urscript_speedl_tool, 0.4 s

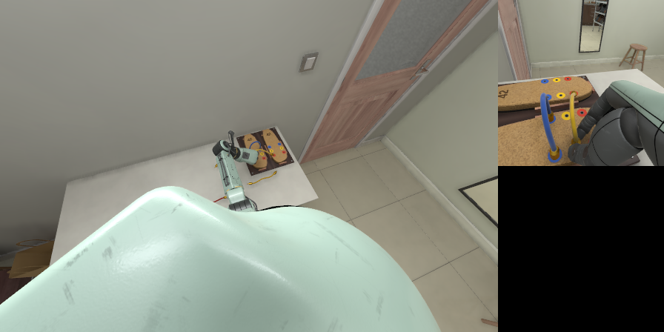R 17 846 560, 11 87 47, 96 3 -27, 1, tips 20 41 148, 22 69 150, 8 54 75, -14 51 68. Base. Head 43 60. Camera 1721, 0 87 50, 100 0 0

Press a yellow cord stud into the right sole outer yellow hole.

speedl(in_tool([-0.010, -0.001, 0.016, 0.00, 0.00, 0.00]), a=5)
rq_move(255)
set_thumb([0.002, 0.019, -0.011])
set_index([0.004, -0.021, -0.012])
set_middle([0.000, 0.000, 0.000])
set_ring([0.000, 0.000, 0.000])
set_base([0.000, 0.000, 0.000])
set_head([0.00, 0.00])
